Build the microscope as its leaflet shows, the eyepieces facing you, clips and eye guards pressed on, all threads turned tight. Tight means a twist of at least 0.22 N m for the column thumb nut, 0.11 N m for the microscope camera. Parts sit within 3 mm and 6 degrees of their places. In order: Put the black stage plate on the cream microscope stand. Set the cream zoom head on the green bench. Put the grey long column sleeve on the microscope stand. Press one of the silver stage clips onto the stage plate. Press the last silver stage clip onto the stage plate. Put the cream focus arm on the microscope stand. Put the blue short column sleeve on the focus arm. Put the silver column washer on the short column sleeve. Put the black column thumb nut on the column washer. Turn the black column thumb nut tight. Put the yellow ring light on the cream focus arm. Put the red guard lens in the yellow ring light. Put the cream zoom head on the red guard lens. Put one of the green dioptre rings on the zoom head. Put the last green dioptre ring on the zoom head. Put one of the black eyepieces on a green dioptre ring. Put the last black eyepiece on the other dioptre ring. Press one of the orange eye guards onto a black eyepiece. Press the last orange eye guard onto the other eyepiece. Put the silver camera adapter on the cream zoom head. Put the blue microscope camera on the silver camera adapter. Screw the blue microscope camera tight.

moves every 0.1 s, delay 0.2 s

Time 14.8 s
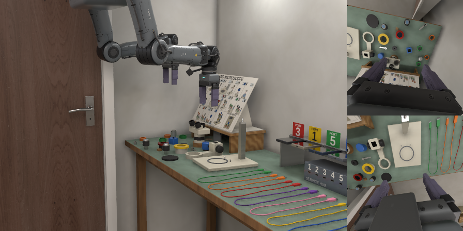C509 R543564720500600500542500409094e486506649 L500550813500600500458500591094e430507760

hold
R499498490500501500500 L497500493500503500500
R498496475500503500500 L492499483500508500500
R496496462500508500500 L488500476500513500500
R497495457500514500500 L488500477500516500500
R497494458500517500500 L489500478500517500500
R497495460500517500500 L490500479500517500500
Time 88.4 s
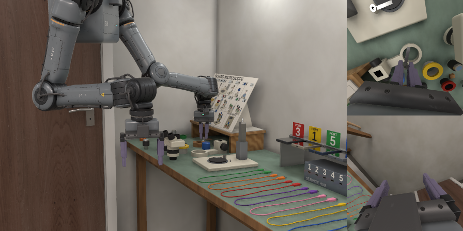C509 R482586559500600500401500485094e405540604 L542611762500600500402500518015e486532712

L514500475499518500500
L514500476499518500500
L515499476500517500500
L514500475500517500500
L514500475500518499500
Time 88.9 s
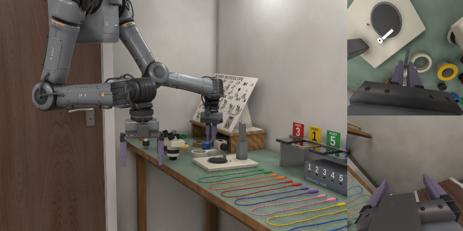C509 R482586559500600500401500485094e405540604 L550611748499600500413500550015e486531708

L514501476500518499500
L514501476500518500500
L514501476500518500500
L514502476500517500500
L514504474499517500500
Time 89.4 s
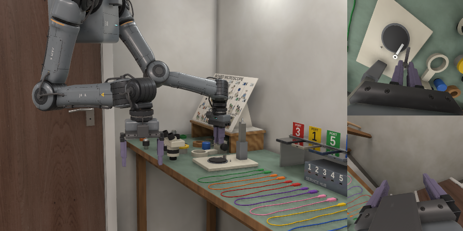C509 R482586559500600500401500485094e405540604 L557611734500600500435500576015e487530704

L516506472499517500500
L515510474500514500500
L513515478500509499500
L507517486
L502516495
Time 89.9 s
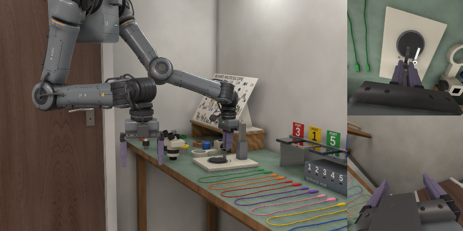C509 R482586559500600500401500485094e405540604 L566614720499600500462500593015e492526702

L501510500500500500500
hold
L500500500
hold
hold
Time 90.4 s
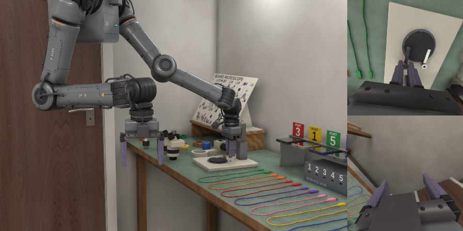C509 R482586559500600500401500485094e405540604 L568620717500600500466500594015e495524703

hold
L500500500
L500502501500501500500
L500503501
L500504501
L500505500
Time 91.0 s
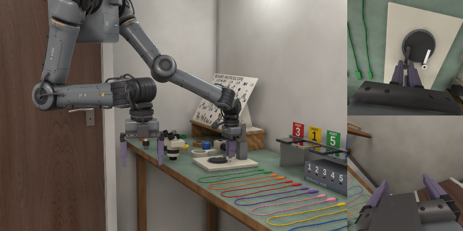C509 R482586559500600500401500485094e405540604 L567621717500600500466500594015e495524703

L500505500
L500505500
L500505500
L500505500
L500505500
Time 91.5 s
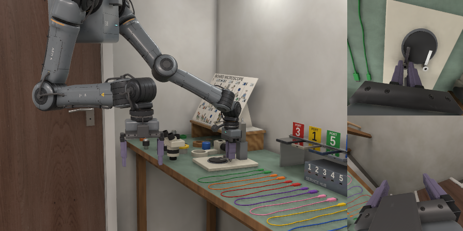C509 R482586559500600500401500485094e405540604 L567624717500600500466500594015e496524704

L500504500
L499505500
L499507500
L499509500
L499509500
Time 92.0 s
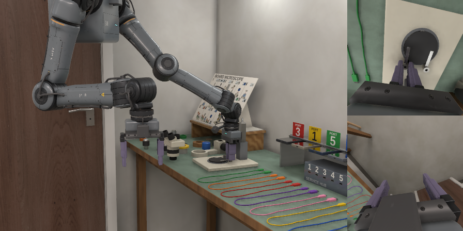C509 R482586559500600500401500485094e405540604 L568625717499600500466500594015e497523705

hold
hold
L499506500
L499504500
L499501500
L499498500
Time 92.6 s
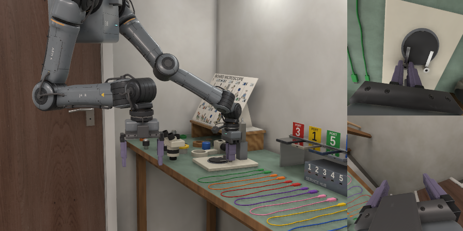C509 R482587559500600500401500485094e405540604 L567625717499600500466500594015e497523705

hold
hold
hold
L500500500
hold
hold
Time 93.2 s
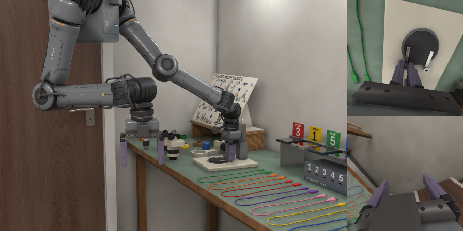C509 R482586559500600500401500485094e405541604 L567625717500600500466500594015e496524705

hold
L499500500500500500540
L499500500500500500540
L499500500500500500540
L499500500500500500540
L499500500500500500540
L500500500500500500540
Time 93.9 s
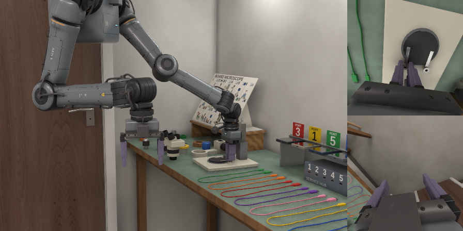C509 R482586559500600500401500485094e405540604 L567625717500600500466500594019e496524705

L501500500500500500527
hold
hold
hold
L500495500
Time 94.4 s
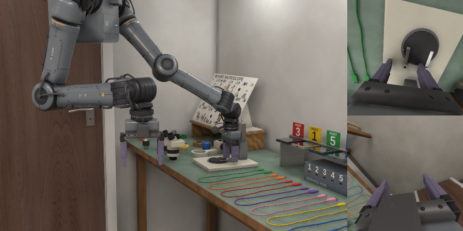C509 R482586559500600500401500485094e405540604 L567625717500600500466500594068e496524705

L500483501
L497474503500503500500
L490472508500508501500
L484476512500513501500
L482484514500517500500
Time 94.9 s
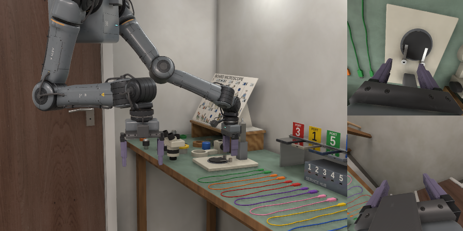C509 R482586559500600500401500485094e405540604 L567617718500600500470500595068e493526702

L482491515500518500500
L482494515500518500500
L483495516500518500500
L483497516500518501500
L484497518500518500500
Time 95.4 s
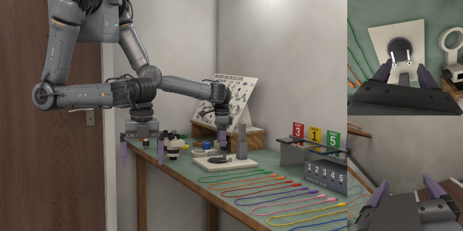C509 R482586559500600500401500485094e405540604 L557610726500600500501500600068e480534706

L486497519500518500500
L488497520500518500500
L492496521500518500500
L495496522500518500500
L498496523500518500500
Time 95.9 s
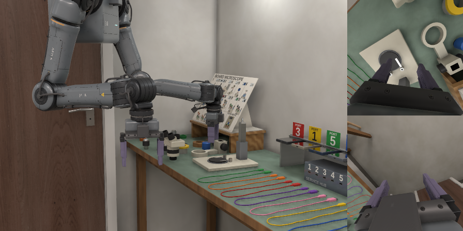C509 R482586559500600500401500485094e405540604 L549608736500600500536500593068e470540716

L501496524500518500500
L503497523500518500500
L505497522500518500500
L507497522500518500500
L509498522500518500500
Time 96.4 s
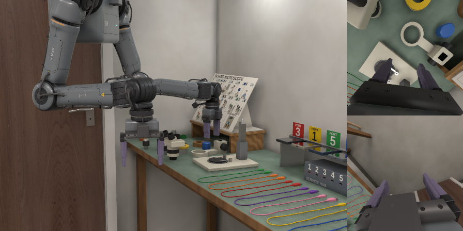C509 R482586559500600500401500485094e405540604 L549606749500600500566500575068e468540722

L509499522500518499500
L509503522500517499500
L508511522500515500500
L508516518500511500500
L505519510501506500500
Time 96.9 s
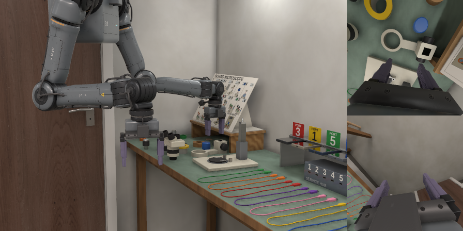C509 R482586559500600500401500485094e405540604 L554606761500600500587500549068e472539727

L501517502
L499509500
L500502500
hold
hold
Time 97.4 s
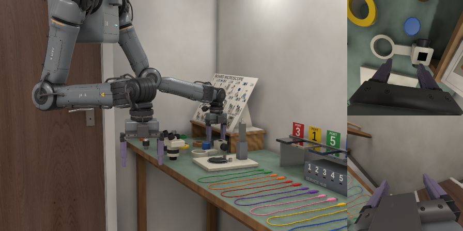C509 R482586559500600500401500485094e405540604 L556614765499600500591500542068e477537729

L496499500500507500482
L493497500500515500500
L493497501500518500500
L495498501499518500500
L496498501499518500500
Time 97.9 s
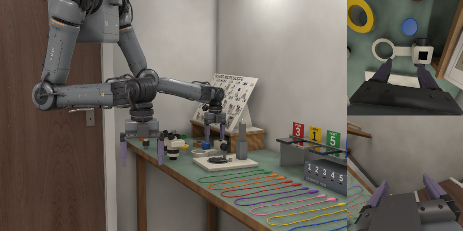C509 R482586559500600500401500485094e405540604 L554613765500600501596500528063e475538729

L495499500500518500500
L495499500500518500500
L496498500500518499500
L497498501501518498500e492504497
L496499501502518497500
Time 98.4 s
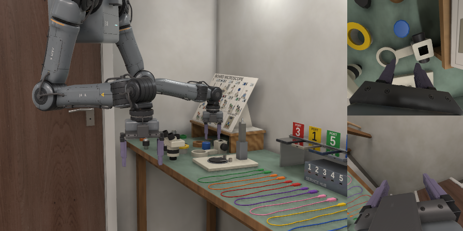C509 R482586559500600500401500485094e405540604 L551612765500600500600500493050e470539730

L497499500503517495500
L497499502504517495500
L497499502505517495500
L498499501505516495500
L497499501505516495500
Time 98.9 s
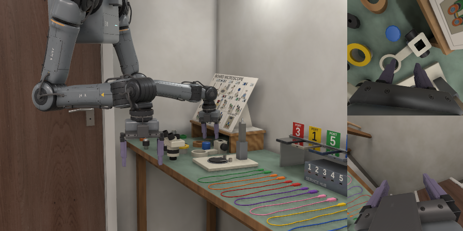C509 R482586559500600500401500485094e405541604 L550611766508600505591495460050e464541729

L498498501505517495500
L498498501506517495500
L497499501506516495500
L497499502507516496500
L498498502507516496500
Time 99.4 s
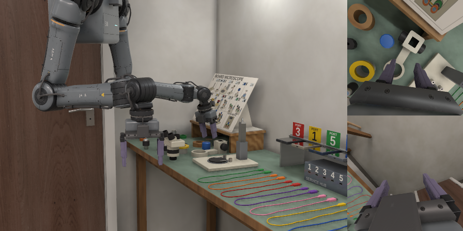C509 R482586559500600500401500485094e405541604 L548610766520597511573493432050e454543730

L497498501507516496500
L497499500507515497500e482496520
L498504502506511498500
L500508504503506499500e495496515
L500507501e499499508
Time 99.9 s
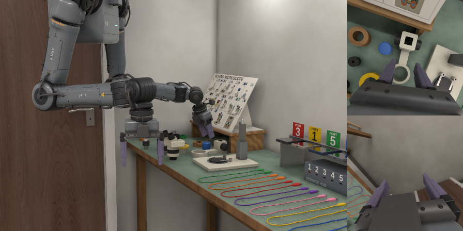C509 R482586559500600500401500485094e405541604 L547610767530594516550499413050e444543737

hold
hold
hold
L504513502
L508526504
L511531505500500499500
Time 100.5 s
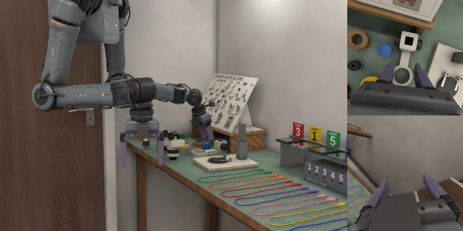C509 R482586559500600500401500485094e405541604 L547612767531593517547500412050e443542741

L511531505e521498502
L509526504e520498500
L506519503e516498500
L503510502
hold
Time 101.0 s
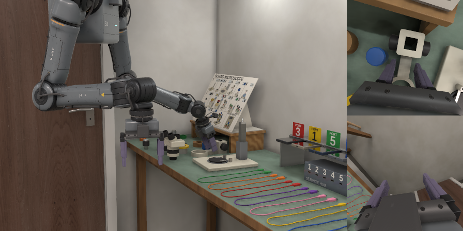C509 R482586559500600500401500485094e405541604 L552628770532593517547500412050e453541744

hold
hold
L500500500500500500460
L500500500500500500460
L500500500500500500460
L500499500500500500460
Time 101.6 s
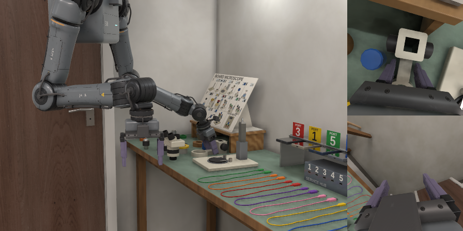C509 R482586559500600500401500485094e405541604 L553630770532593517547500412049e455540744

L500499500500500500468
hold
L497495496
L492488488
L491476483
L494462482
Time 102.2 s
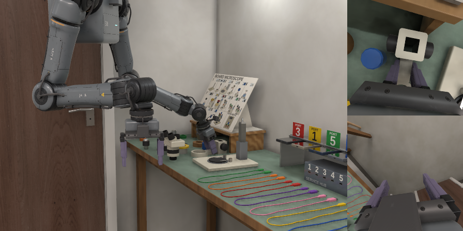C509 R482586559500600500401500485094e405541604 L552630769532593517547500412032e454540743

L500452484500501500500e483503493
L507449485500503500500e493503491
L513451480500504500500e501502491
L518453475501503499500e508501492
L521456471500503499500
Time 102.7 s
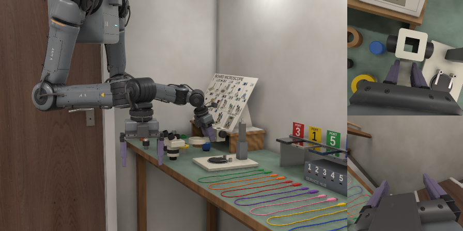C509 R482586559500600500401500485094e405541604 L550610760531594516545500411032e444542740

L521459468500504500500
L522460467500504500500
L523461467500504499500
L523464465500504499500
L523467464500503500500
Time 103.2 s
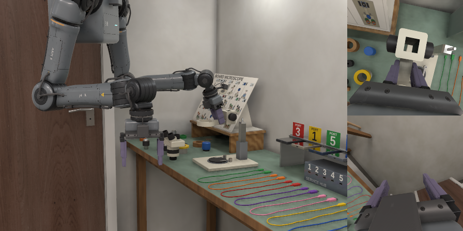C509 R482586559500600500401500485094e405541604 L560587744532594514539500408032e452542735

L520480469500502500500
L515501478500502499500
L507515489
L502517496
L501512500
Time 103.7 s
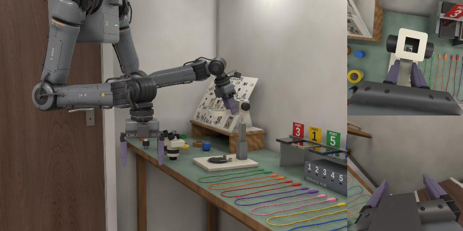C509 R483586559500600500401500485094e405541604 L571575727533594512534500406032e465541733

hold
L500500500
hold
hold
L500501499
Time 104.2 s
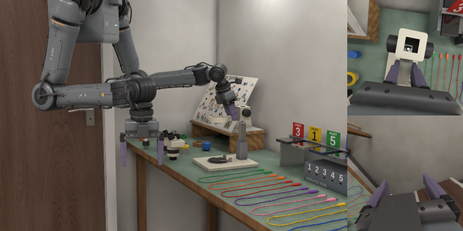C509 R482586559500600500401500485094e405541604 L571581726533593512534500406032e465540734

L500504499501499499500
L499506499
L500507500500500499500
L500508500
L500510501
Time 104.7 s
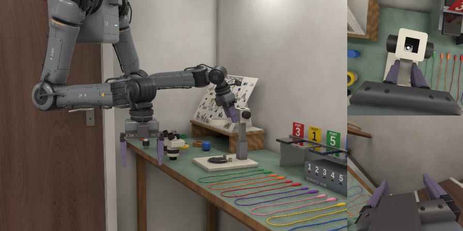C509 R482586559500600500401500485094e405541604 L571583725534593513535500406032e464540736

L499514499
L500516499
L499521499e499500499
L499524499e499500499
L499525499e501500502
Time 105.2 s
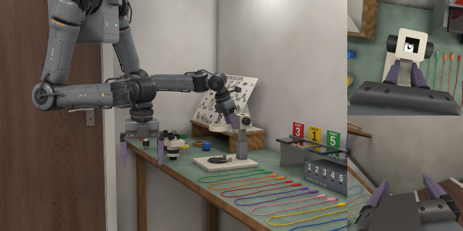C509 R482586559500600500401500485094e405541604 L571591725534593513535500406032e464540738

L499525499e502500501
L499520499
L499513499
L499506499
L500502499500499499500
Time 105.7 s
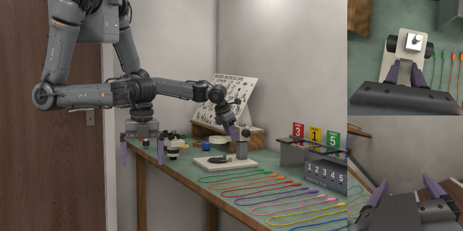C509 R482586559500600500401500485094e405541604 L571604725534593512535500406032e465540737

hold
L499499499
hold
hold
L499500499500500500525
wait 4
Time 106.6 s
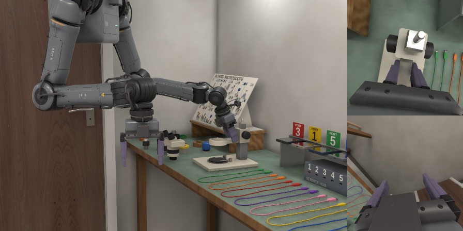C509 R482586559500600500401500485094e405541604 L571606725534593513536500407032e465540737

hold
L500498500
L496489499
L491477497
L487466496
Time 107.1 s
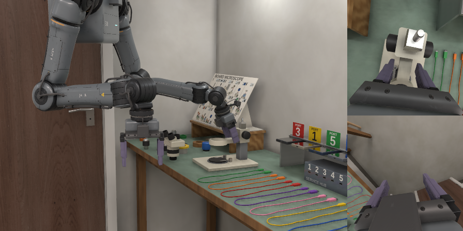C509 R482586559500600500401500485094e405541604 L571605725534593513536500407057e465540738

L485460497
L484464507499498501500
L482472520498494501500
L480487530495490502500
L478501534493486503500
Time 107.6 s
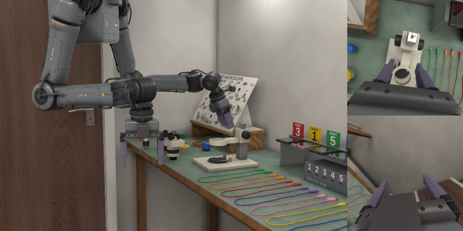C509 R482586559500600500401500485094e405541604 L564588725534593513537499407057e457541738

L479507532493483503500
L482507530494483504500
L484508529494483504500
L484508527494483503500
L483508527495483504500
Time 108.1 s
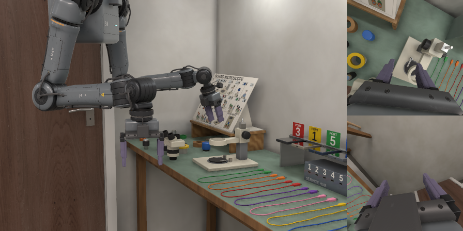C509 R482586559500600500401500485094e405541604 L553586742526596509560492420057e449544728

L483508527495482504500
L483507528495482504500
L483508527496483504500
L483508528496483504500
L483507528496483504500
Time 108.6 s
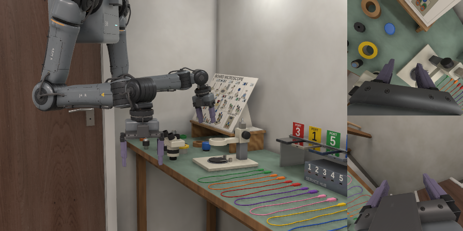C509 R482586559500600500401500485094e405541604 L544591757517598506583489446057e450544723

L483507527497482505500
L483508527497482505500
L484508529497483504500
L484507528498483504500
L483507527498482504500
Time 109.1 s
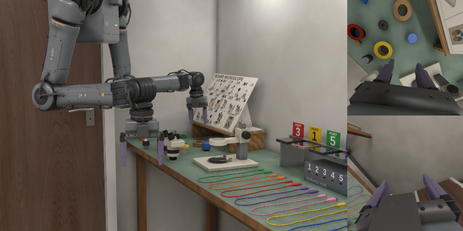C509 R482586559500600500401500485094e405541604 L534595773507600502597494478057e453544725

L483508528499482504500
L483508529499482502500
L484507529500482500500
L484508529500482500500
L483509529500482501500
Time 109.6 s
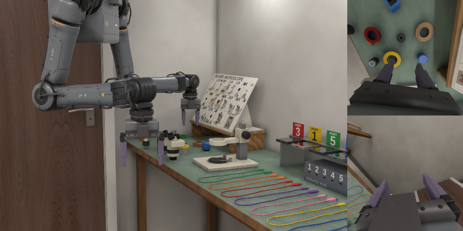C509 R482586559500600500401500485094e405541604 L525600789500600500599500512057e455543730

L483508530501481500500
L484508529501481500500
L484509528500482500500
L484510529500482500500
L482513531500482500500e511494516
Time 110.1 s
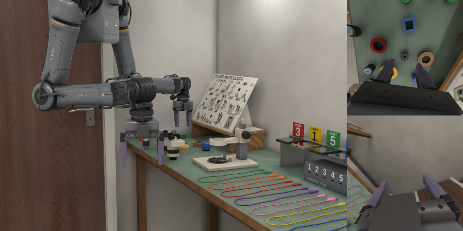C509 R482586559500600500401500485094e405541604 L516604805500600500589500546057e457542736

L481516533501483500500
L484519531501487500500
L486522526500492500500
L492521515
L497519505501499501500
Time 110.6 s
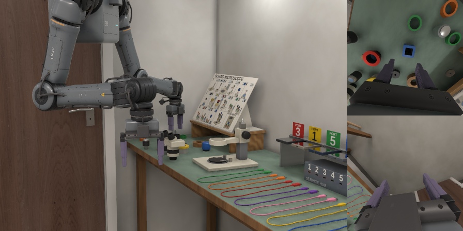C509 R482586559500600500401500485094e405540604 L506613822500600500570500572057e463538745

L500512500
L500504500500500500500
hold
hold
L500511499
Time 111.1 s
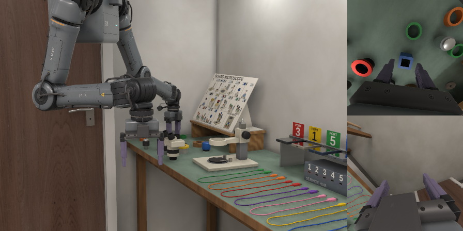C509 R482586559500600500401500485094e405540604 L504621826500600500567500574057e465536750

L500521500
L500521501
L501517501
L501509500
L500503499
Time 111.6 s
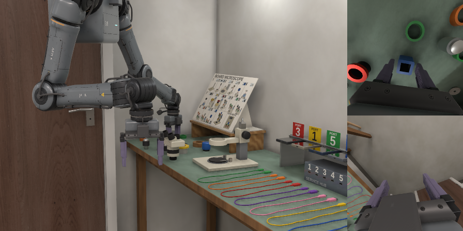C509 R482586559500600500401500485094e405540604 L504627826500600500567500574057e467534754

hold
hold
L500500500500500500460
L500500500500500500460
L500500500500500500460
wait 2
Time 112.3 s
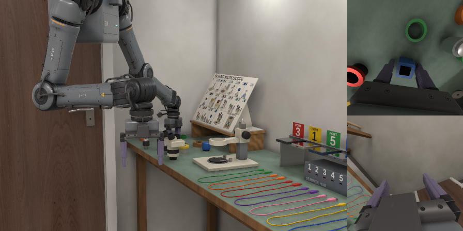C509 R482586559500600500401500485094e405540604 L504630826500600500567500574057e467533755

L500499500500500500460
L500499500500500500490
L500500500500500500490
L500498500500500500490
L501488499
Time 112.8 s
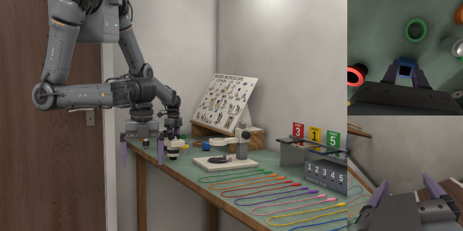C509 R482586559500600500401500485094e405540604 L504630826500600500567500574039e467533755

L503477496500501500500
L511471486500505500500
L519470476500509500500
L523474470500513500500
L524478470500517500500
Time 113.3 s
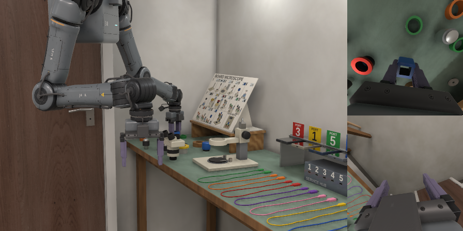C509 R482586559500600500401500485094e405540604 L508619822500600500571499570039e465536749

L523482472499519500500
L522484474499519500500
L521485474500518500500
L521485473500518500500
L521486473499519500500
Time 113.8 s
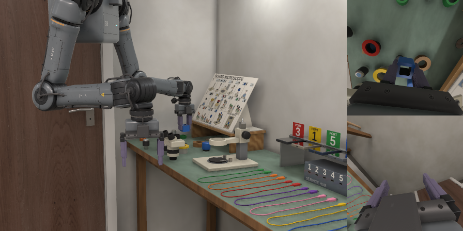C509 R482586559500600500401500485094e405540604 L520608806500600500590500544039e461540739

L522486473500519500500
L522485473500518500500
L522486473499518500500
L522486474499518500500
L522486474500519500500
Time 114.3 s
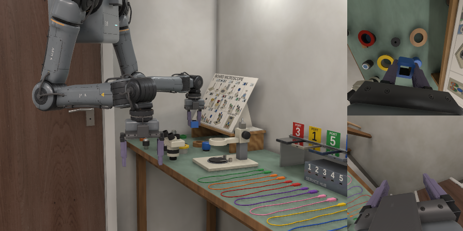C509 R482586559500600500401500485094e405540604 L532600791500600500600500509039e460541735

L521486473500519500500
L521486473500518500500
L522485474500518500500
L522485474499518500500
L522486473499518500500
